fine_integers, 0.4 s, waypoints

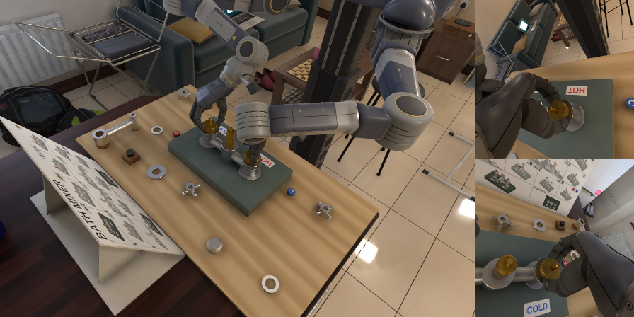R 469 -85 129, 2 -1 -100, 88 -48 2, 37, tips 14 19 125, 24 71 125, 6 71 126, -10 43 56, -22 42 51. L 465 87 129, -1 -1 -100, 81 59 -2, 36, tips 18 -20 125, 24 -70 125, 6 -72 125, -10 -43 56, -22 -42 51. Base. Camera 938 414 713, -53 -43 -73, -68 72 7
46930,-8458,12925,26921,15892,198,3678,1450,1947,12470,2384,7112,12537,629,7138,12550,-984,4303,5603,-2196,4154,5081,46501,8739,12893,-14258,-27933,258,3601,1754,-1974,12463,2365,-6970,12471,629,-7179,12518,-1040,-4282,5596,-2173,-4165,5130,0,0,0

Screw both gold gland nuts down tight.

46989,-8531,12848,21165,23108,179,4544,1448,1591,12472,2377,7562,12531,630,7597,12543,-1004,4244,5585,-2132,4158,5153,46558,8566,12788,-5436,-30977,153,4418,1758,-1631,12464,2367,-7492,12472,629,-7687,12521,-1016,-4252,5596,-2114,-4160,5118,6,1,2
